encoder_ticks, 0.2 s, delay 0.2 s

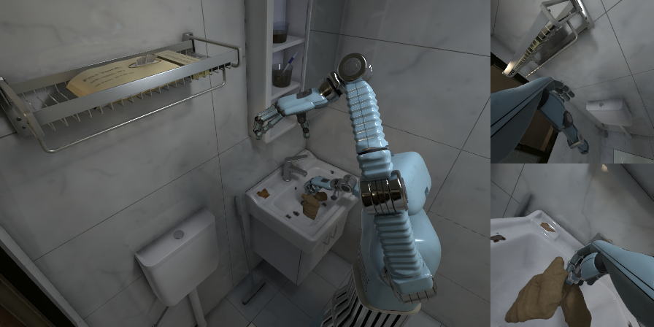R joints -37 20 45 133 33 -55 15, 246 -529 859, 8 -6 -99, 80 -60 10, 0, tips 16 80 126, 25 97 127, 7 95 127, -11 90 122, -28 93 106. L joints 159 30 -73 41 -87 108 -134, 428 -59 1524, 0 0 -100, -100 0 0, 108, tips 16 -23 126, 25 -155 127, 7 -155 127, -11 -156 122, -28 -156 103. Torso joints 374. Camera 434 628 1933, 12 -79 -60, -99 -13 -3
1628,2274,2557,3565,2423,1420,2224,0,16,80,126,25,97,127,7,95,127,-11,90,122,-28,93,106,3855,2389,1215,2512,1060,3277,524,108,16,-23,126,25,-155,127,7,-155,127,-11,-156,122,-28,-156,103,374

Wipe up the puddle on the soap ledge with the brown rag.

1661,2264,2553,3599,2375,1388,2252,0,18,98,119,23,86,124,6,87,125,-11,91,122,-28,93,106,3854,2390,1214,2513,1060,3276,523,108,16,-23,126,25,-155,127,7,-155,127,-11,-156,122,-28,-156,103,374
